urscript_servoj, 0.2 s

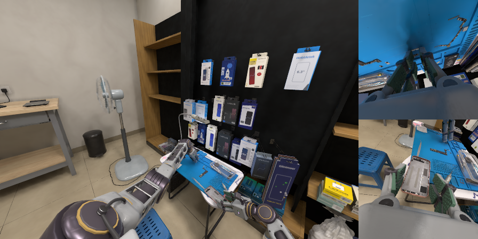R joints 42 -2 -54 59 81 -45 119, 605 258 34, 9 87 -49, 99 -11 0, 66. L joints 45 29 4 42 33 -63 149, 769 598 32, 54 -3 -84, 6 100 1, 17. Torso joints 44. Camera 90 71 690, 64 69 -34, 73 -68 0
servoj([0.7327, -0.0430, -0.9428, 1.0214, 1.4155, -0.7931, 2.0803]) # right
rq_move(104) # right
servoj([0.7876, 0.5127, 0.0757, 0.7415, 0.5737, -1.1005, 2.5981]) # left
rq_move(217) # left
set_torso([0.044])

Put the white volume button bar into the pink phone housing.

servoj([0.7325, -0.0425, -0.9427, 1.0223, 1.4152, -0.7933, 2.0813]) # right
rq_move(125) # right
servoj([0.8011, 0.5223, 0.0548, 0.7807, 0.5811, -1.1915, 2.5455]) # left
rq_move(222) # left
